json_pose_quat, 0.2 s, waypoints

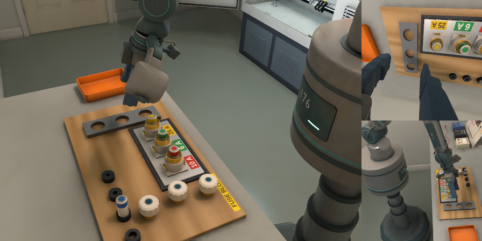R 554 -123 118, 30 -7 -95, -1 100 -8, 68. Camera 569 567 566, -15 -79 -60, -98 19 0
{"arm": {"position": [0.554, -0.123, 0.118], "rotation": [0.151, -0.009, 0.988, -0.037], "gripper": 0.068}}

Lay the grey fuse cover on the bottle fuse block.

{"arm": {"position": [0.566, -0.128, 0.115], "rotation": [0.105, -0.042, 0.993, -0.023]}}
